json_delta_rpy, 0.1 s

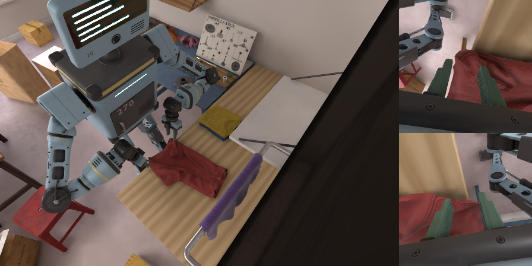R 210 -132 831, 1 24 -97, -100 -3 -2, 40. L 202 87 831, 2 -25 -97, 100 3 1, 40. Base. Camera 813 -345 1854, -39 43 -81, 77 63 -4

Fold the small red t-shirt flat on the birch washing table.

{"right": {"position": {"x": 0.1, "y": -0.2, "z": 0.9}, "rotation": {"roll": 0.1, "pitch": 0.2, "yaw": -0.1}}, "left": {"position": {"x": 0.0, "y": 0.0, "z": 1.0}, "rotation": {"roll": 0.0, "pitch": 0.3, "yaw": 0.0}}}
